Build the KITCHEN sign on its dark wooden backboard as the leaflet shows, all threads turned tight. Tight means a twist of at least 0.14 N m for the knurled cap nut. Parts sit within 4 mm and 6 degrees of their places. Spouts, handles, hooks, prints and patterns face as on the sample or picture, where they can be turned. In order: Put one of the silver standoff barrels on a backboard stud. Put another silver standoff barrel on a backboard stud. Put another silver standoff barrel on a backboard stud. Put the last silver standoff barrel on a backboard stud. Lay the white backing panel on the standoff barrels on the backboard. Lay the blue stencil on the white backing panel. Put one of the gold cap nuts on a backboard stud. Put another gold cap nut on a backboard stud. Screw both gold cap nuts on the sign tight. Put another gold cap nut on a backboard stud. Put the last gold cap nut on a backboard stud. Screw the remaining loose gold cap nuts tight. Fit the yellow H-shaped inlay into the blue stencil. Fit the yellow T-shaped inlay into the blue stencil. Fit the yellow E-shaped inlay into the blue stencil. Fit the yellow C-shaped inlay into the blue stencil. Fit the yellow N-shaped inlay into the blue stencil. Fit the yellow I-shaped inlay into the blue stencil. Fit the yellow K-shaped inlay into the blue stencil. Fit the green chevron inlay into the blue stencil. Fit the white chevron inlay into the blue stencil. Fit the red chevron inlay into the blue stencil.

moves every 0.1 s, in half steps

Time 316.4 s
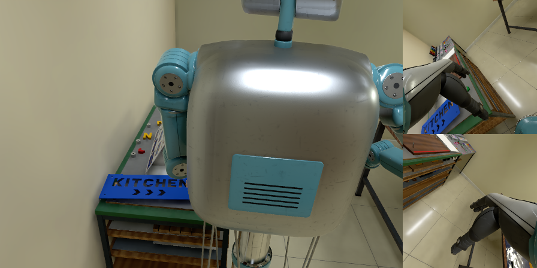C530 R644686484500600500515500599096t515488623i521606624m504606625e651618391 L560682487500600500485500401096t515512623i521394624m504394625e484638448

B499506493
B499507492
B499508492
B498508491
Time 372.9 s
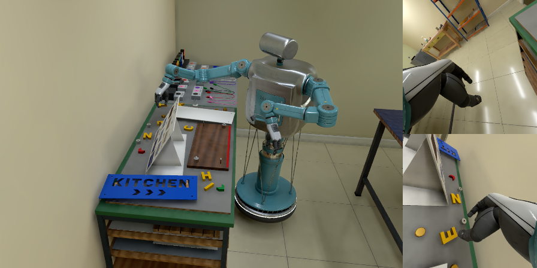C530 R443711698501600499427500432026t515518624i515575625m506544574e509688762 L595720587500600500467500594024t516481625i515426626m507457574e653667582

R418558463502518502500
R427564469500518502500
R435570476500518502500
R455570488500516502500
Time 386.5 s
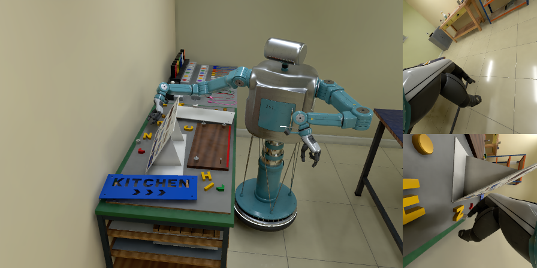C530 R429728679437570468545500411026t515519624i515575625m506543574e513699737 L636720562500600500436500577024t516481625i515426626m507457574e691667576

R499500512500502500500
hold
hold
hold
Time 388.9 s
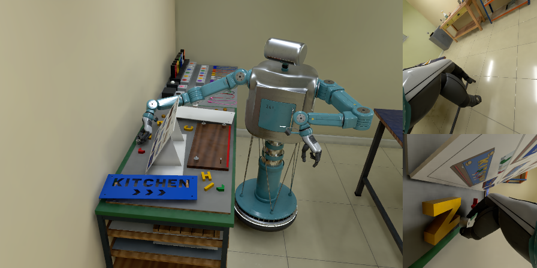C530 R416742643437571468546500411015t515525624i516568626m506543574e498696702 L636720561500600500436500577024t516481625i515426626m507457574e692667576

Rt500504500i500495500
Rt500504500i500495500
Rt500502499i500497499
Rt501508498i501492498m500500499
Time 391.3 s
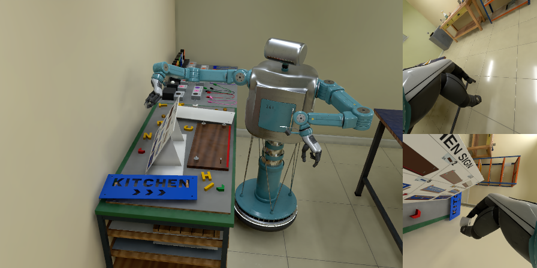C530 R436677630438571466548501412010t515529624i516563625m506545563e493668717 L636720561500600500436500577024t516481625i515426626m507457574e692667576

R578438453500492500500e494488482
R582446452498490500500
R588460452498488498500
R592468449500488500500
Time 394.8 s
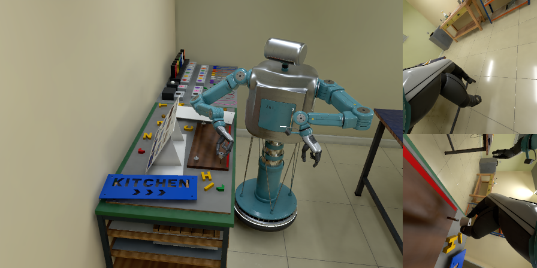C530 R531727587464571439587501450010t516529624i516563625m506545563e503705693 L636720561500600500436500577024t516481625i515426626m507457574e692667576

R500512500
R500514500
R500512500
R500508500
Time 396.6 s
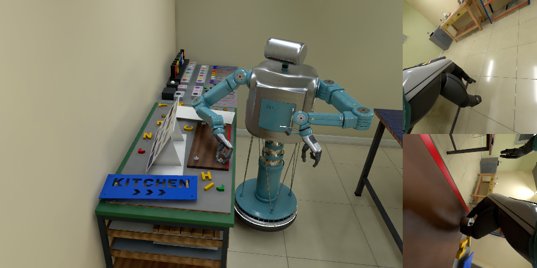C530 R531738588464571439587501450010t516529624i516563625m506545563e506708695 L636720561500600500436500577024t516481625i515426626m507457574e692667576

hold
R500502500t501508498i501493498
R500502500500498500500t501500500i500499500
Rt500499500i500501500
R500500498500502500500t500499500i500502500
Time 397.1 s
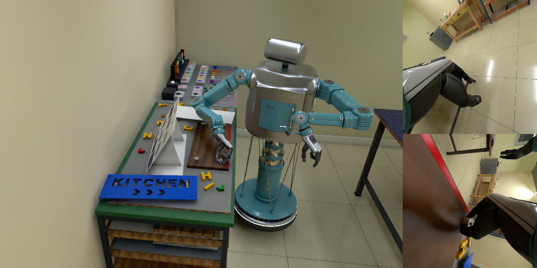C530 R532738588465571439587501451013t515527624i515565625m506545563e505708695 L636720561500600500436500577024t516481625i515426626m507457574e692667576

R500498498t500498500i500502500
R500490500t500498500i500503500
R500456500t500492500i500508500m500499504
R500428500t500494500m500500506
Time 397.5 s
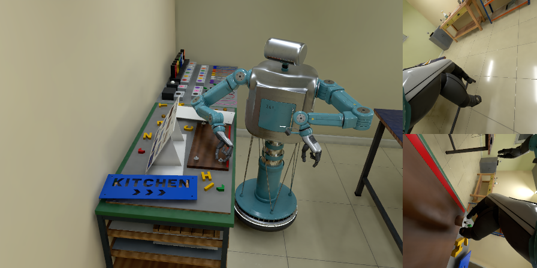C530 R532732587464571439586501450020t515522624i515570625m506544565e505707694 L636720561500600500436500577024t516481625i515426626m507457574e692667576

R500444500m500500506
R500478500m500500506
Rm500499505
hold
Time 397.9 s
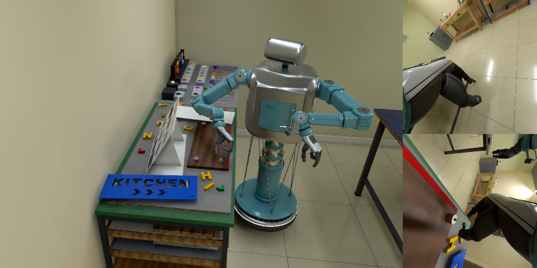C530 R532727588464571439586501450024t515520624i515573625m506543573e503705693 L636720561500600500436500577024t516481625i515426626m507457574e692667576

Rm500500502
hold
hold
R500502500
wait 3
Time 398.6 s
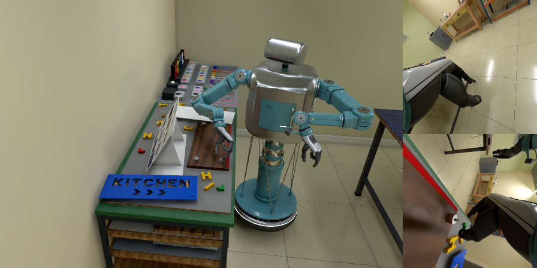C530 R531727588464571439586501450024t515520624i516573625m506543574e503705693 L636720561500600500436500577024t516481625i515426626m507457574e692667576

R476490504506508495500t500494500i500506500
R451480511511518491500t500489500i500511500
R433474514515526489500t500484500i500516500
R427474515517528488500t500482500i500517500
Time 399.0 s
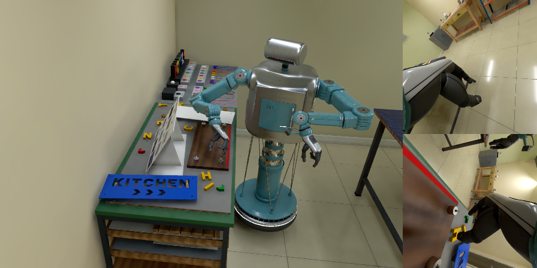C530 R523724590462576448580500441039t515510625i515584626m506544574e501701694 L636720561500600500436500577024t516481625i515426626m507457574e692667576

R433474512515526489500t500482500i500517500
R445480509511520489500t500487499i500512499
R470488505505512493500t500493499
R488496503
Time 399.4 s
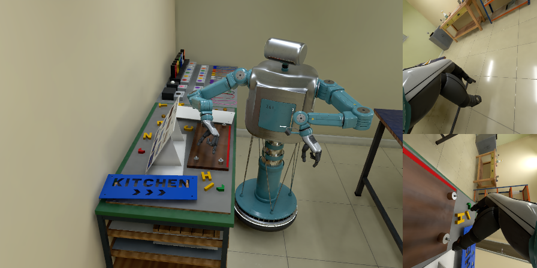C530 R512720592461583460571500430064t515492624i515599626m506544574e498697694 L636720561500600500436500577024t516481625i515426626m507457574e692667576

Rt500499500
hold
hold
B496499498
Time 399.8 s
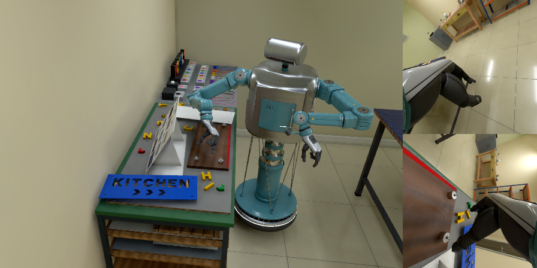C530 R511720592461583461571500429065t515491624i515598626m506544574e498697694 L636720561500600500436500577024t516481625i515426626m507457574e692667576

B485498494
B470496488
R503496506500500500500 B457494483
B448493480
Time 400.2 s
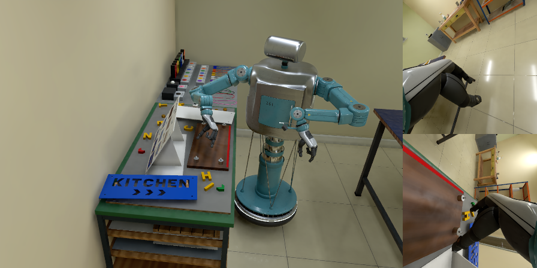C530 R511720611459583463568500427065t515491624i515598626m506544574e502697710 L635720575500600500439500579024t516481625i515426626m507457574e691667585

B444492478
B447493479
B454494482
B466495486
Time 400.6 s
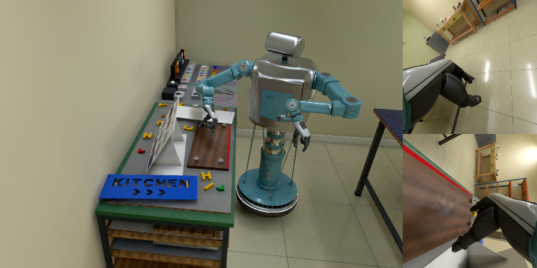C530 R513720640457583465563500423065t515491624i515598626m506544574e509697740 L634720597500600500444500583024t516481625i515426626m507457574e691667604

B481497492
B492498496
B491495495
B480488490
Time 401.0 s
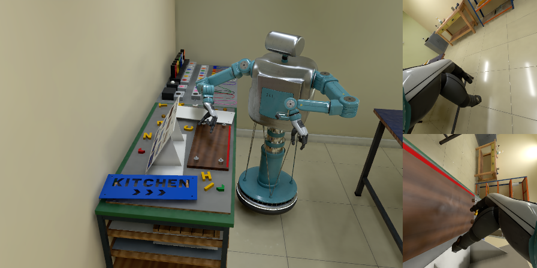C530 R512721647456583466562501421065t515491624i515598626m506544574e511697749 L632721602500600501446499584024t516481625i515426626m507457574e690667610

B466481485
B455476480
B448473477
R500500500 B446472476
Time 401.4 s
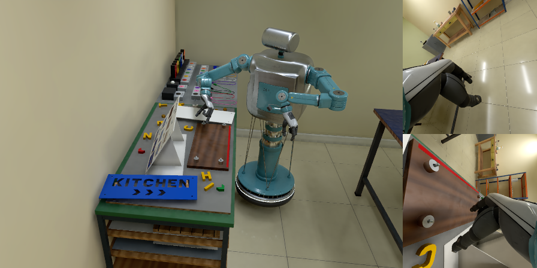C530 R508720679454583469557500418065t515491624i515598626m506544574e513697777 L625720626500600500451500587024t516481625i515426626m507457574e683667628

B447473476
B452475478
B459479481
B469484486
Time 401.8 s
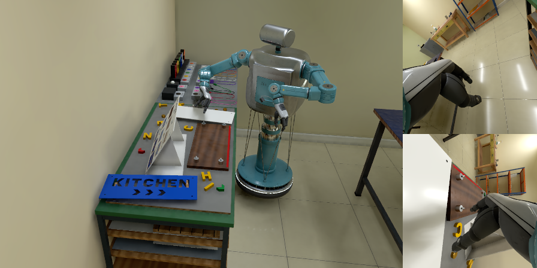C530 R506720711452583471551500414065t515491624i515598626m506544574e517697809 L619720650500600500457500590024t516481625i515426626m507457574e677667649

B481490491
hold
hold
hold
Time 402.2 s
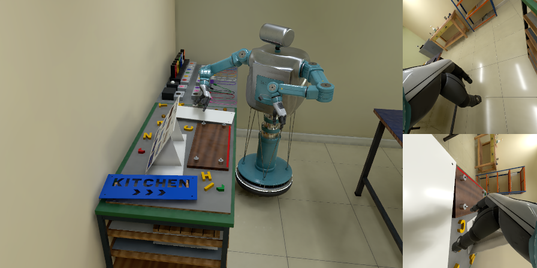C530 R506720715452583472551500414065t515491624i515598626m506544574e519697817 L618721653500600500458500591024t516481625i515426626m507457574e676667654

hold
hold
hold
hold
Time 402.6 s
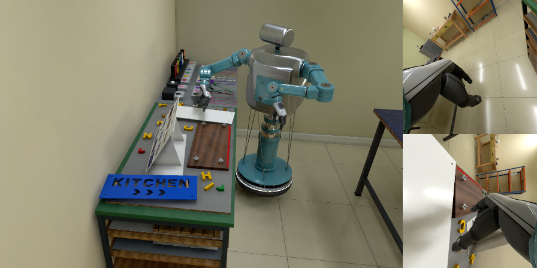C530 R506720715452583472551500414065t515491624i515598626m506544574e519697816 L618720653500600500458500591024t516481625i515426626m507457574e676667654

hold
R496500502500502500500 L496500504500502500500
R479504510503508494500 L478504524500508500500t500505500i500495500e476486500
R456508520507516487500 L458508548500514500500t500511500i500489500e446474505
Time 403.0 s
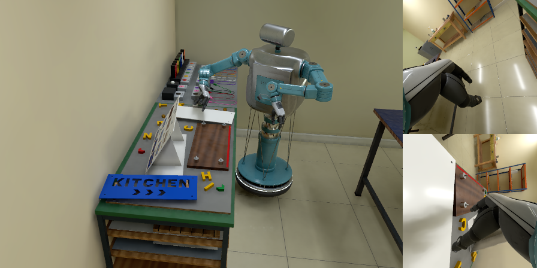C530 R503721716453585475547500412065t515491624i515598626m506544574e519696817 L616721657500600500461500592028t515483625i515424626m507457574e674666654

R439510530508524483500 L444510569500520500500t500516500i500484500e425458511
R431510533508528481500 L437512578500524500500t500518500i500483500e410450520
R429510535506528481500 L433514581500526500500t500518499i500483499e404446529
R427512535506528479500 L431512581500526500500t500513499i500488499e403446539
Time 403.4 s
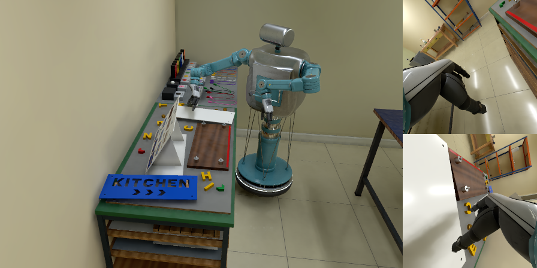C530 R489723724462592488529500404065t515491624i515598626m506544574e518694818 L602724673500600500478500597060t515504624i515402626m507457574e656657658

R427512537506530479500 L433512581500524500500e406460547
R427510535504530480500 L433512581502524500500e414486548
R427512535504528480500 L433514579502526500500e426506545
R427512535502528478500 L433512581502526502500e432512547
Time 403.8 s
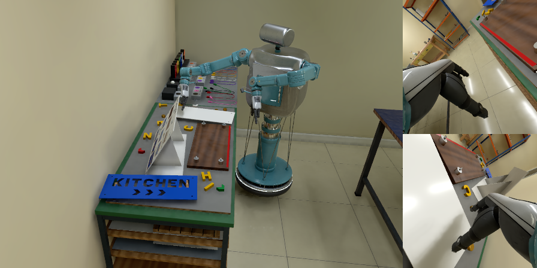C530 R474726732476597498509500400065t515491624i515598626m506544574e517692816 L588726690500600500496500600066t515509624i515398625m507457574e638652668

R425512537500530478500 L433512581500526502500e434532548
R425512537500530480500 L433514581500526500500e442558546
R427512537500528480500 L433514579500526500500e450574545
R431510535498528480500 L437512576500524502500e458574546
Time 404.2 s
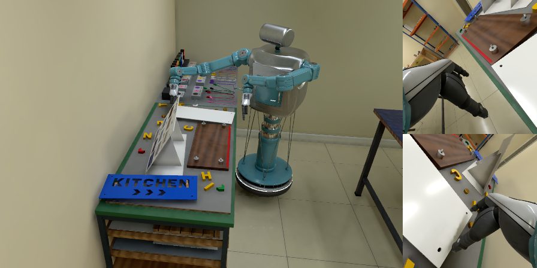C530 R459729739492600501488500401065t515491624i515599626m506544574e515691811 L574729706501600500514500599066t515509624i515398625m507457574e625662678

R439512532498524482500 L446510567500520502500e466568545
R452510525497518488500 L455508552500516502500e476554540
R473506515499510494500 L475506528500510502500e488532523
L493502511
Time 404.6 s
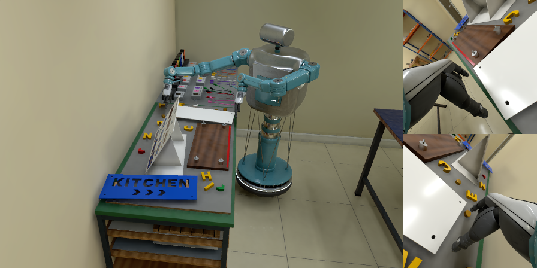C530 R451730744500600500477500403065t515491624i515599626m506544574e514688805 L566730716500600500524500597066t515509624i515398625m507457574e620673686

R498500500500502500500
hold
hold
R502520502 L496522500e502524504
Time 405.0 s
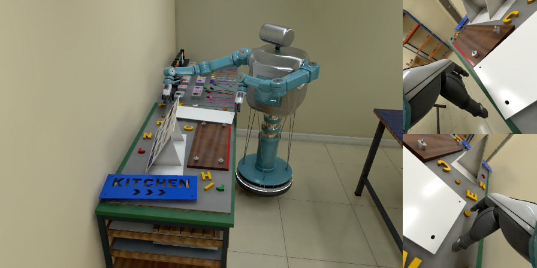C530 R451731744500600500476500403065t515491624i515599626m506544574e514688805 L566731716499600500524500597066t515509624i515398625m507457574e620674686

R504540502 L494542501e505546508
R504546500 L494546503e505554512
R506536497 L492536503e505544512
R514520497 L488520503500500500500e501526512
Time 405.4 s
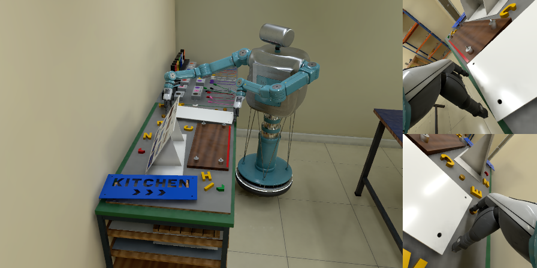C530 R452739744500600500476500403065t515491624i515599626m506544574e515692805 L565739716500600500524500597066t515509624i515398625m507457574e621683688

R520508496 L482506504
R520500496 L480500506
R518500494 L480500506
R514500495500500500500i501504499
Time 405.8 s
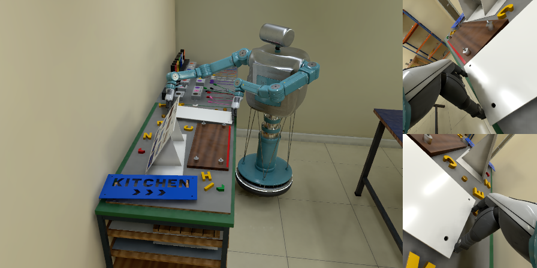C530 R455739743499600500476500403065t511492624i513599626m506544574e516693809 L562740717501600500523500597066t510509623i512398624m507457574e619684691

Rt504500500i502505499 Lt505500501
Rt507499501i504505499 Lt507500501i505500501
Lt508500501
Rt509498500i505504499 Lt509499501i506500501
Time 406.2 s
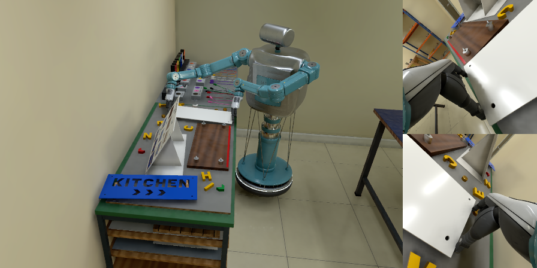C530 R455739743499600500475500403065t510492624i512601625m506544574e516693809 L562739717501600500523500597067t510509624i512398624m507457574e619684691

R510490499500500498500t510498500 L492488499502504502500t510499501i507500501
R513468507500506498500t511498500i506504499 L489466491502508502500t510499501
R515444515500510498500t511498500 L486442483500514502500t511500501i507500501
R518428522500512498500t512498500i507506499 L486424477500516502500
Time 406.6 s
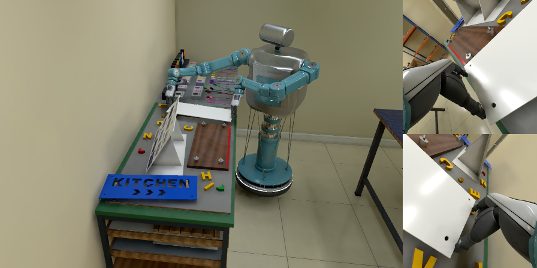C530 R456731746499600501470500405065t511492624i513600625m506544574e516691814 L561732714501600500529500596066t512508624i514398625m507457574e620681688

R518428522498512498500 L486422477500516502500t512500500i507500501e506448473
R518436516498512498500t513498500i507506499 L486432481500514502500t512500500e506446477
R515456509500508496500 L487452489500512502500t512500500i506501501e503456486
R514478501t513497499 L490474497i506501501e499474494
